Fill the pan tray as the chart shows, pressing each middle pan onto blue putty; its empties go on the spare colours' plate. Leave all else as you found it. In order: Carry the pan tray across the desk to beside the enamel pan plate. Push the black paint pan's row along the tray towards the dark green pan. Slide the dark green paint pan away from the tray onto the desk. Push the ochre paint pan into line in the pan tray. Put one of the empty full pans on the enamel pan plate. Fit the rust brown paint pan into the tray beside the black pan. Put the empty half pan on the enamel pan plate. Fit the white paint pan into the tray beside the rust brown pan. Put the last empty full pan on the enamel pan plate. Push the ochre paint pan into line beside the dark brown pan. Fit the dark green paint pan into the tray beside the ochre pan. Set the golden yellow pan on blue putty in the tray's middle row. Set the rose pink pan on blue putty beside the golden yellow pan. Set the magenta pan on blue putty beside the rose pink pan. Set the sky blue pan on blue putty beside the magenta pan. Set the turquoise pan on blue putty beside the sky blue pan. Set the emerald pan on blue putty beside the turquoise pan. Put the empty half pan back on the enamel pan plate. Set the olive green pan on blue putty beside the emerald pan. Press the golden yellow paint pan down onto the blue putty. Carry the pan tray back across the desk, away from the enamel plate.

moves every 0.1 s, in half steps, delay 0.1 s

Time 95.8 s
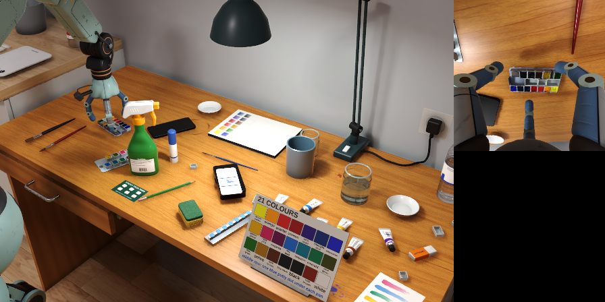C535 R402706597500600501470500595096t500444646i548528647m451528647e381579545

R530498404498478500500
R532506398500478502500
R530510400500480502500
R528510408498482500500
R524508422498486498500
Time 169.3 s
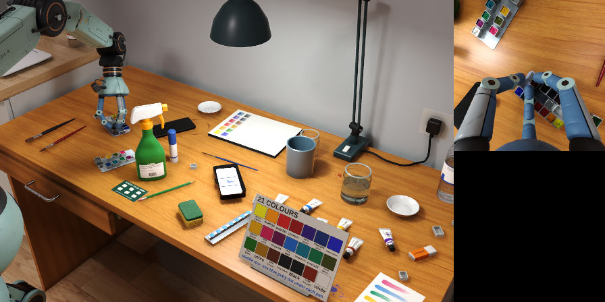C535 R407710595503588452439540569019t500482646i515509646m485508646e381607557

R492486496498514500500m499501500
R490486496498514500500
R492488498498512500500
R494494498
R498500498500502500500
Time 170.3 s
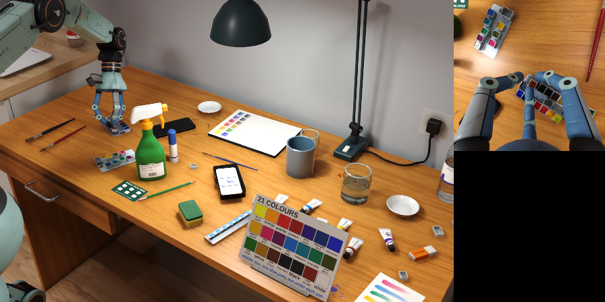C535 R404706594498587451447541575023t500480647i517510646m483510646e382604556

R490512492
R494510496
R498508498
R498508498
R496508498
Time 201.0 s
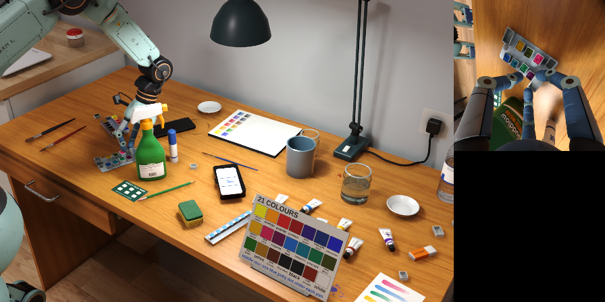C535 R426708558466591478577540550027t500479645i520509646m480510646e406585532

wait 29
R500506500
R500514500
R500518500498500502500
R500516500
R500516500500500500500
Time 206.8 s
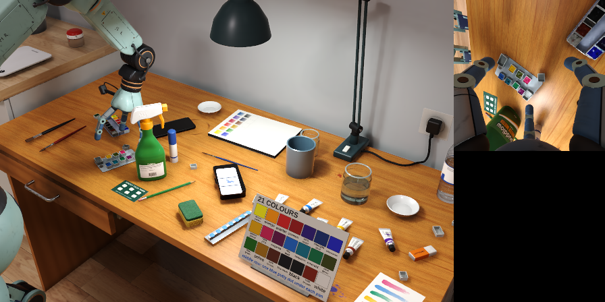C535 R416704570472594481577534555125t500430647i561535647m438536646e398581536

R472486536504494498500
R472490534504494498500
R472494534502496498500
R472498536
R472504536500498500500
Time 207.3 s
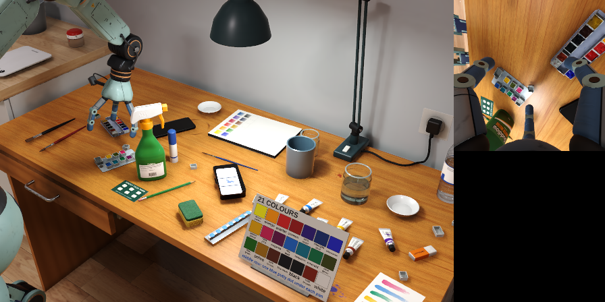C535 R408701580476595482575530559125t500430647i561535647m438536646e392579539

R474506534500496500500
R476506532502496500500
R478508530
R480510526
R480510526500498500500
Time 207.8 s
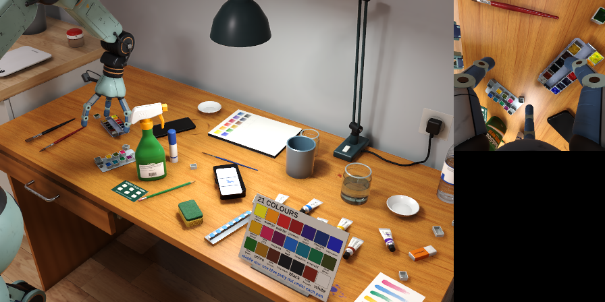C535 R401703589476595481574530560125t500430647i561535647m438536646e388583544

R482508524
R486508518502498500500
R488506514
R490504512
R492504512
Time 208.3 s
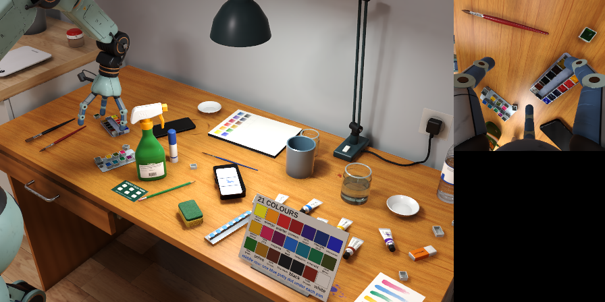C535 R397705594477596482573530562125t500430647i561535647m438536646e386586547

R496504506500498502500
R498502502
R500500500500500500500
hold
R500502500
R500510500
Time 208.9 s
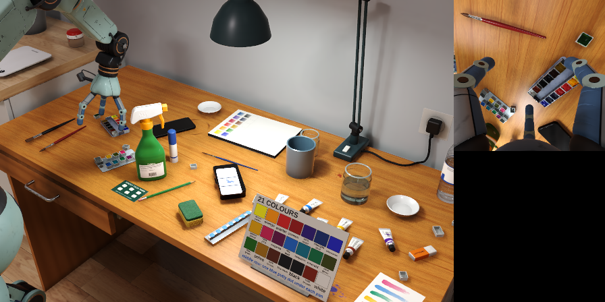C535 R396706595476595482572530562125t500430647i561535647m438536646e385588548

R502518502
R502520502
R500518500
R500514498
R500510500
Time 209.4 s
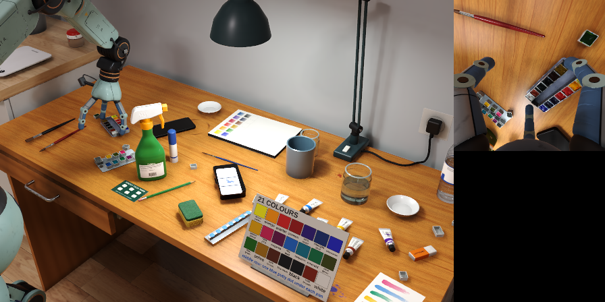C535 R396710596476595481572530562125t500430647i561535647m438536646e386591549

R500506500
hold
hold
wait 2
Rt500504500i496498500m505497500
R502500502
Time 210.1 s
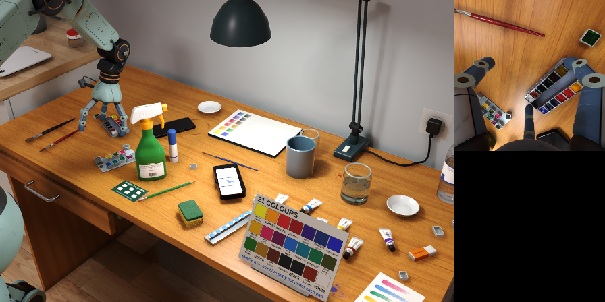C535 R396711596476595482572530562125t500430647i561535647m438536646e386591549

Ri496498500
R502500502t500499500m502499501
Rt500500501i496498501m505498501
hold
Rt500503500i495497501m506497501
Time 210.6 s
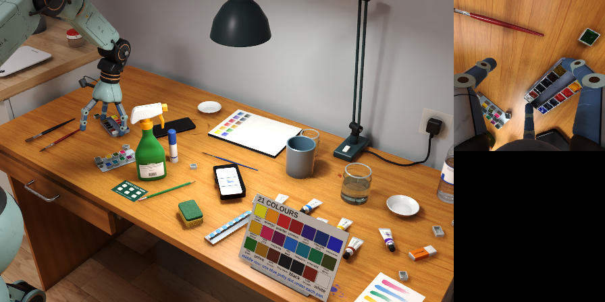C535 R397711596476595481572530562117t500433647i558533647m443533647e386592549

hold
hold
Rt500502500i496498500m504498500
Rt500499499i501502499m498502499
Rt500495499i505504499m494505499
Ri505505499m493506499
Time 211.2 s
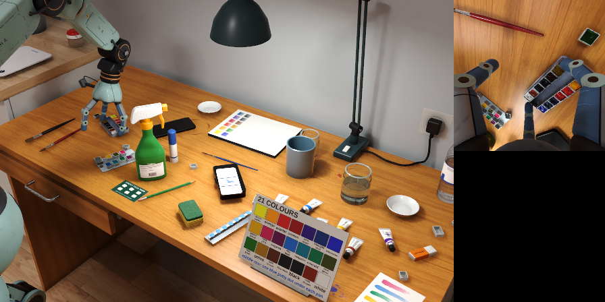C535 R397711596476595481572530562113t500436647i557532647m444531647e386592549

R498498498t500496500m496503500
R498496498i501501500m499500500
R500488500m501499500
R500472500i499499500
R500470500
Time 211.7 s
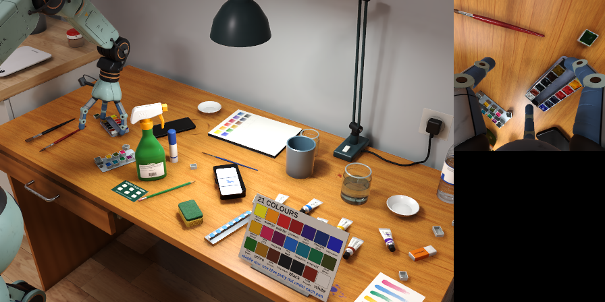C535 R396709596476595482572530562123t500431646i561535646m439535646e386591549

R500486498500502500500
R500498500
hold
hold
R498498502500492500500t500512500i489493500m511494500
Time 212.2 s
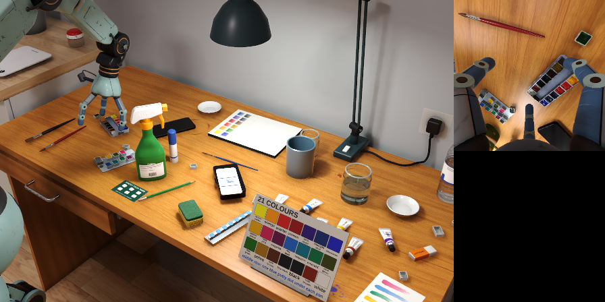C535 R396706596476595482573530562122t500430646i560535646m440535646e386588548

R496498506500486500500
R496498508498484500500i489493500m511494500
R496500510498482500500t500505500i489494500m511494500
R494500510500478500500t500503500i489494500m511494500
R492498512498476502500t500504500i489494500m511494500
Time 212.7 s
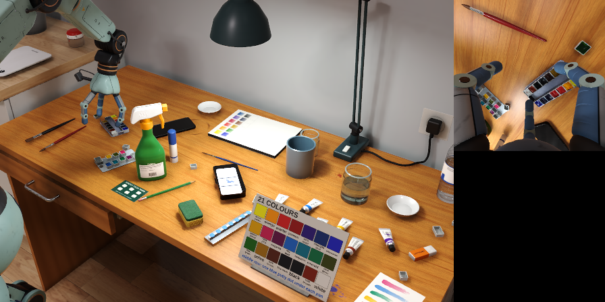C535 R396706598479595478563530571092t500443647i545526646m454527646e384590549

R492498514498474502500t500507500i489494500m510494500
R494500514498472500500t500509500i490494500m510494500
R492500514498472500500t500509500i490494500m510494500
R492498514498470502500t500512500i490494500m510494500
R492498514498470502500t500512500i490494500m510494500
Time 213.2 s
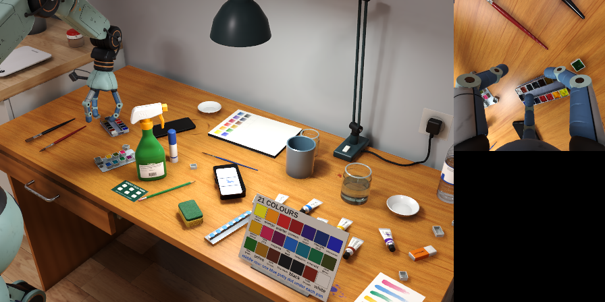C535 R394705601485595471543532584062t500454647i530517646m469518646e381594553

R492500514498470500500t500512500i490494500m510494500
R492500514498470500500t500512500i491495500m510494500
R492500514498470500500t500512500i496498500m504497500
R492502514498470500500t500512500i496498500m504497500
R492502514498470500500t500501499i497499499m503498499
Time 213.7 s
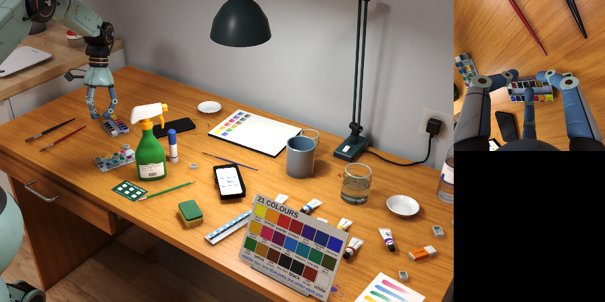C535 R392705605493594466516534592031t500473647i519511646m481511647e377598556

R492502516498470500500t500503498i492495497m509495497
R492502514498470500500t500501500i499499500m501500500
R490502514498470500500t500507499i496497498m505498498
R492502514498470498500t500510497i493496496m507496496
R492504512498470498500t500502501i503502501m497501501
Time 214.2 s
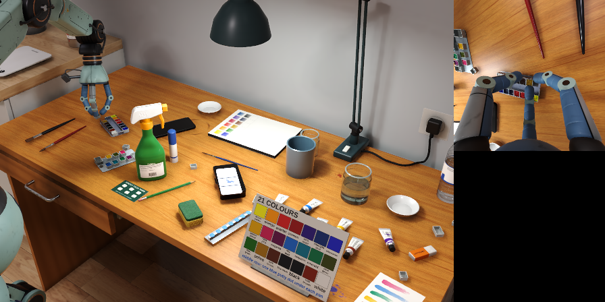C535 R390705609503593464489536593019t500479646i514508645m486508645e372602558

R490504512498470500500t500499501i501501501m499500501
R492504514498470500500t500501500i497499500m502499500
R492504514498470498500t500499501i503502502m496502502
R492504512498470498500i504502502
R492504512498472498500m495503502
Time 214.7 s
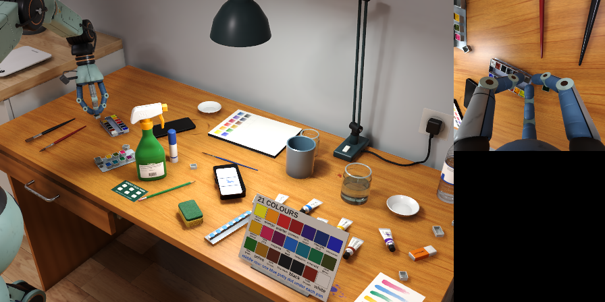C535 R388707612515592465463538585016t500481646i513507645m487507645e367605560

R492506512498474498500
R494506510500474500500
R496504510500476500500
R494504510498478498500
R494504508498482498500
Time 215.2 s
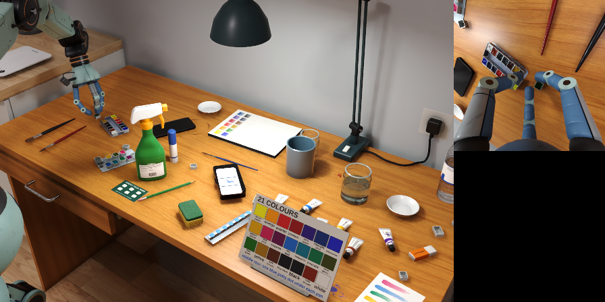C535 R386708616524592468444540573023t500480647i517510647m483509647e364606561

R496502506500486500500
R498502504500488500500
R498502504500490498500
R498502502500494500500
hold
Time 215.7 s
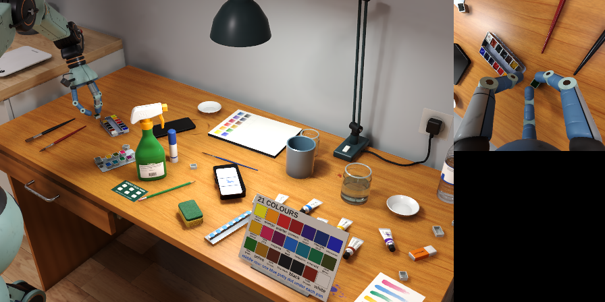C535 R385709617529591471436541565023t500480647i517510647m483509647e361606562

R500500500500500500500
hold
R500502502
R506504506
R512506508
R510510506
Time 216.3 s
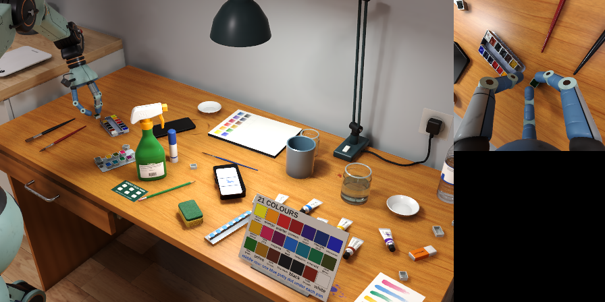C535 R386709618529591471436541565023t500480647i517510647m483509647e362607562

R504512502
R500512500
R500508500
hold
hold
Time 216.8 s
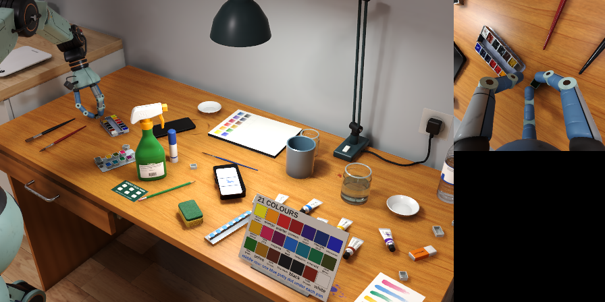C535 R387712618529591471436541565023t500480647i517510647m483509647e362610562

hold
R500502502t500505500i496498500m504498500
R498502502
R498502502t500505500i495497500m505498500
Rt500503500i499499500m501500500
Rt500504498i494497497m506497497
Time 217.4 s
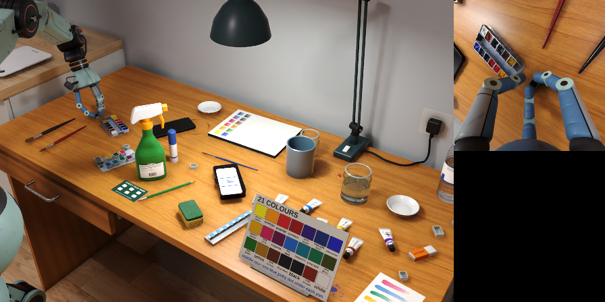C535 R387712619529591471436541565015t500485647i514507647m486508647e362611562

R498502500t500506498i491496496m509496496
Rt500505498
Rm508497497
R500498500
R500494500
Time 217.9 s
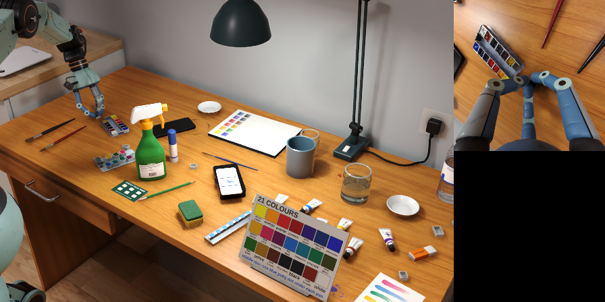C535 R387712619529591471436541565008t500491645i513504646m487505646e362611562

R500484500
R500476500
R500472500
R500474500
R500484500
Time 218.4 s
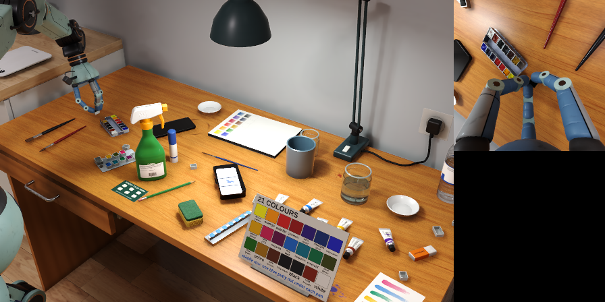C535 R387707619529591471436541565008t500491644i513504646m487505646e362607562

hold
R500500500
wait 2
R502500498 B501501500
R504500494 B502503500
R504500490 B503505500
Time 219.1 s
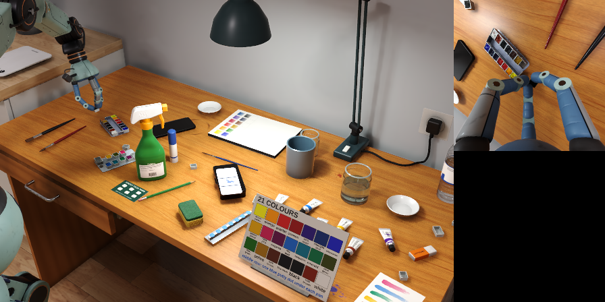C535 R387705619529591471436541565008t500491644i513504646m487505646e362606562

R506500484 B504507500
R508500480 B505509500
R510500478 B506510500
R512500478 B507511500
R512500474 B508512500
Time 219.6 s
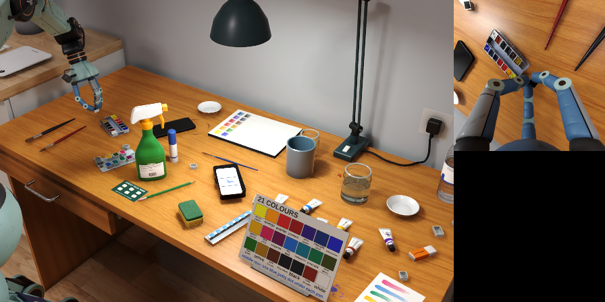C535 R387705618529591471436541565008t500491644i513504646m487505646e361601564

R512500472 B508513500
R512500472 B508513500
R512500472 B508513500
R512500474 B507512500
R512500476 B507511500
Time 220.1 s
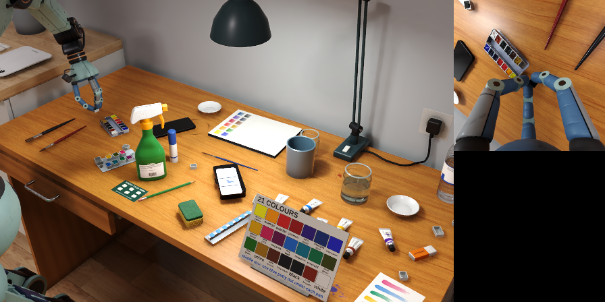C535 R387705619529591471436541565008t500491644i513504646m487504646e360594569

R510498478 B506510500
R508498482 B505508500
R506500484 B505507500
R506500488 B504505501
R504500494 B502503500
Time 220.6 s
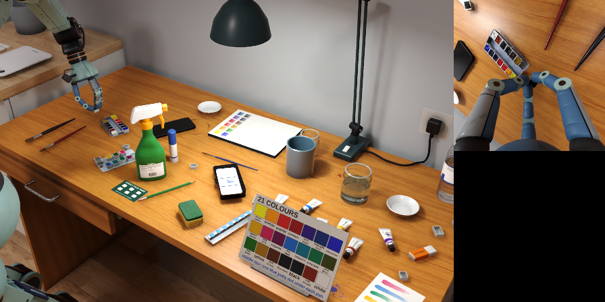C535 R387705619529591471436541565008t500491644i513504646m487504646e359590573

hold
hold
hold
hold
R500500500
R506498496496504504500
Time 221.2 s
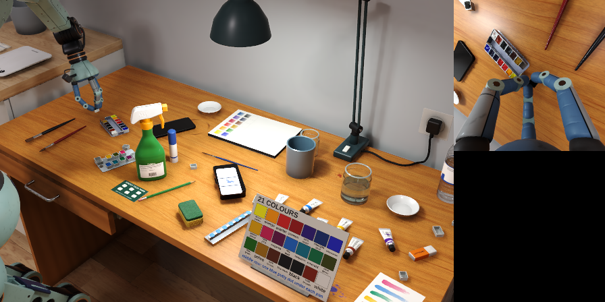C535 R387705619529591471436541565008t500491644i513504646m487504646e359589573

R512498494490508510500
R518498492486512514500
R520500488484514516500
R522502486484516520500
R522504486484516522500
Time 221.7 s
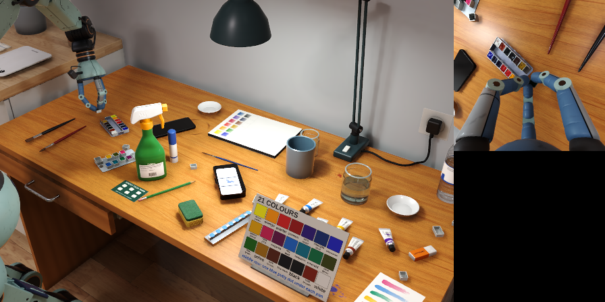C535 R390705616517590460437541566008t500491644i513504646m487504646e364595574

R522504488484514520500
R518504488486514518500
R514504490490510514500
R510504494494506510500
R506504496496504504500
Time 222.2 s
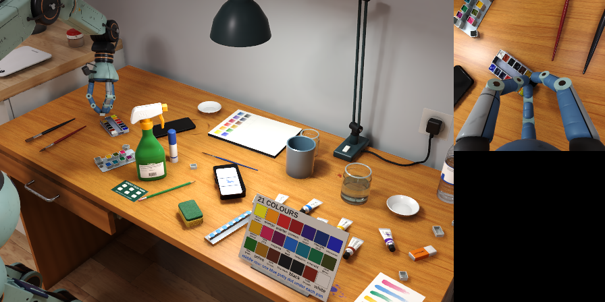C535 R394706613495585448439539569008t500491644i513504646m487504646e373607575

hold
hold
hold
R498508502504498496500
R498514502506498492500
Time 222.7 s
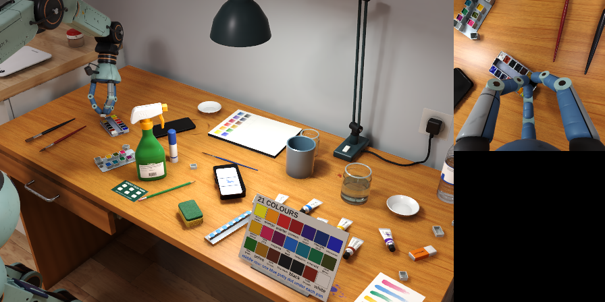C535 R395706612493584447440539569008t500491644i513504646m487504646e374609575

R498514502504498494500
R500514500
R500510500
R498504498
R498502498498502502500
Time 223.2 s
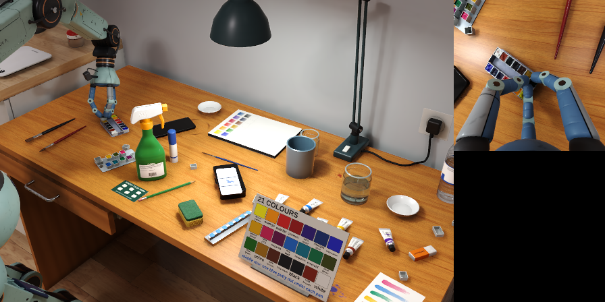C535 R395710612497586449440539570008t500491644i513504646m487504646e373609575

R500502500496502506500
R504504502492500512500
R504506502490500516500
R500504500500500502500
R496502498510500484500
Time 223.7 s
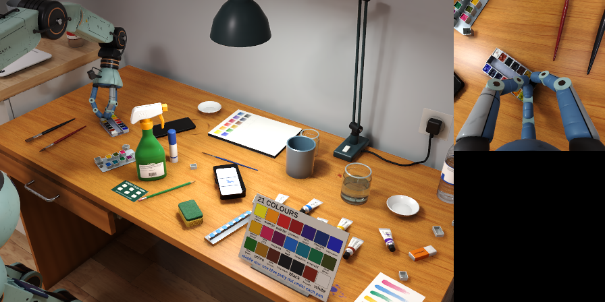C535 R395711612490583444437538568007t500491644i513503646m488504646e375617576

R494500496514500480500
R494500496512500484500
R498500498506500490500
hold
hold
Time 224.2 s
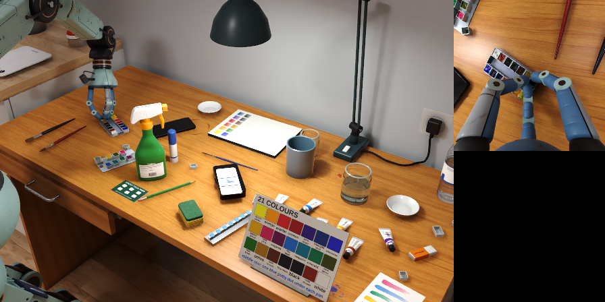C535 R394711612501588452443540572007t500491644i513504646m488504646e372605575

R500498500m507499497
R500496498t500497501i495501498m504501498
R502496498t500493501i500504499m499504499
R502496498t500490502i503506500m496506500
R500492500i504505500m495505500
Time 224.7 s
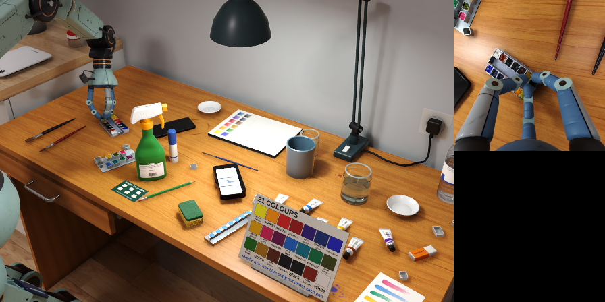C535 R394710612501588452443540572012t500487645i513506646m487506646e372604575

R498486500t500495501m496504501
R494484496500506500500m498501501
R492484494498512500500
R492486496498512500500
R492490496498510500500
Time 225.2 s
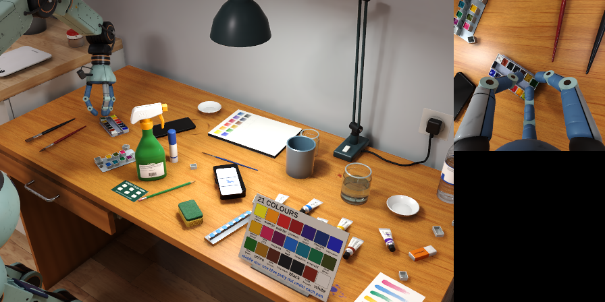C535 R393706611499587452447540574023t500480647i517510646m483510647e372602574

R496494498498506500500
hold
hold
R492508494502502500500
R486512490
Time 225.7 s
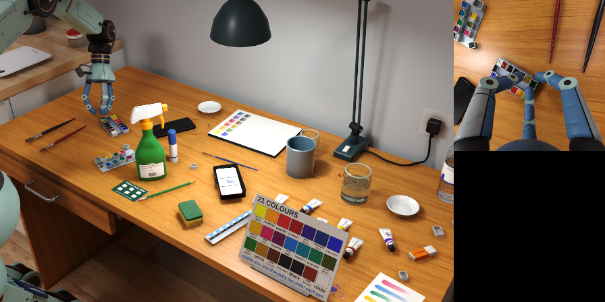C535 R392706610497587451450541576023t500480647i517510646m483510647e372601574

R490512492500500500500
R496510496
R498508498
R496508500
R496508500
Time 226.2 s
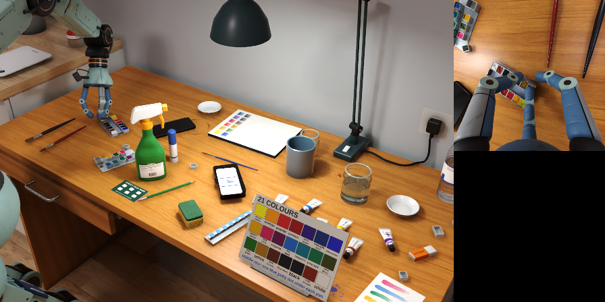C535 R390708609497587451450541576023t500480647i517510646m483510647e371600574

R496508500
R498510500
R498508500
R500506500m498502501
R500504500m498503501
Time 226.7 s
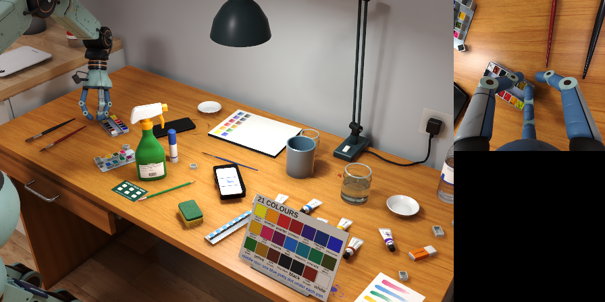C535 R389710609497587452450541577021t500480647i517510646m485507645e371602574

R500494500m497504502
R500484500m496505502
R510476504
R520476508m499501500
R516486508m501499500
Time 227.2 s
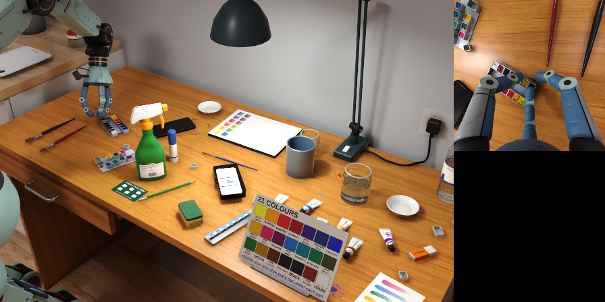C535 R391707610497587452450541577024t500480647i517510646m482511647e371600574

hold
R500500500
hold
R500498496500502500500
R504496484500514498500
R510492468502526496500
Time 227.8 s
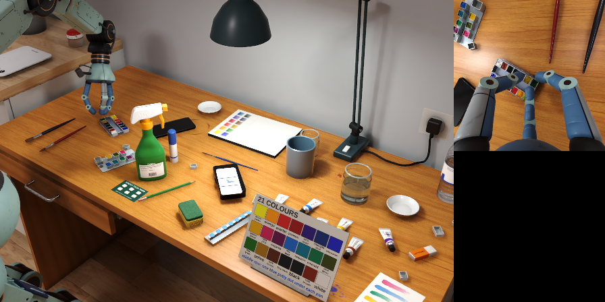C535 R392705610496587451450541577023t500480647i517510646m483510647e372600573

R514488450504540494500
R518488438502550492500
R520490432502554490500
R520492428500558488500
R520494424500560490500
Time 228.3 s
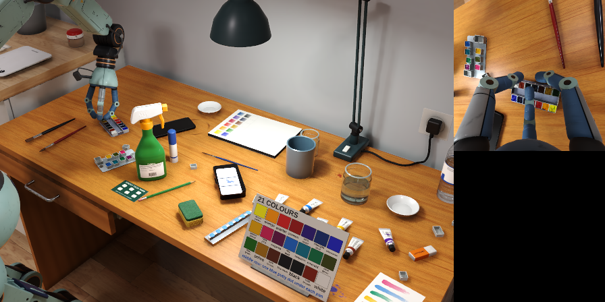C535 R396703596484589457486541590023t500480647i517510646m483510647e379588565

R522496424498560490500
R522500426496560490500
R520506428496560490500
R520512426494560490500
R518516430494558492500
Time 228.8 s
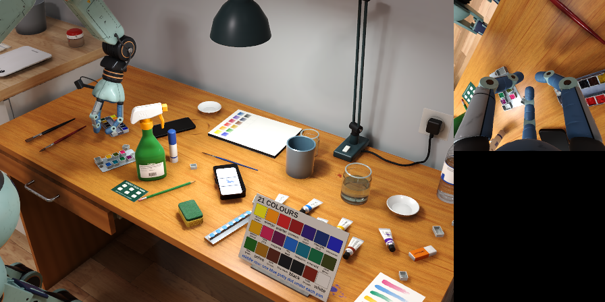C535 R401703576472591469542541581023t500480647i517510646m483510647e387577553

R516520438494552492500
R514520446492544494500
R510516460494534496500
R508512472496524498500
R504506488498512498500
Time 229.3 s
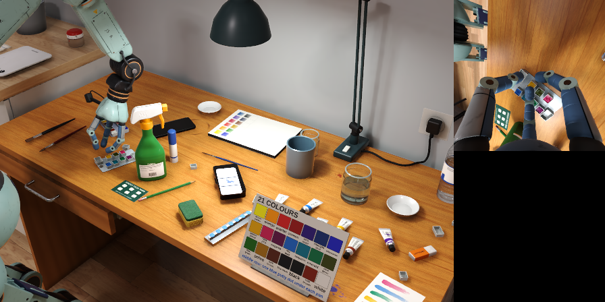C535 R405708560465591478576541551023t500480647i517510646m483510647e395575545

hold
R500500500500500500500
hold
R502500498
R504504492
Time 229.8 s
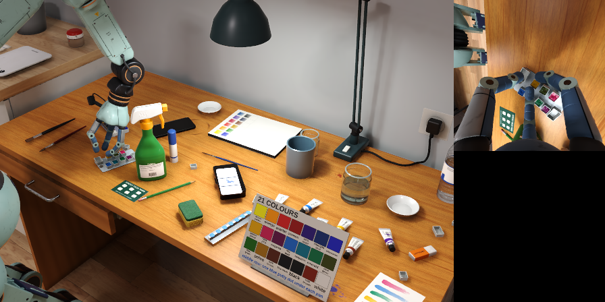C535 R406709559465591480579541546023t500480647i517510646m483510647e396575544

R508508488500498500500
R506510490
R502510496
R498510500
R498510500
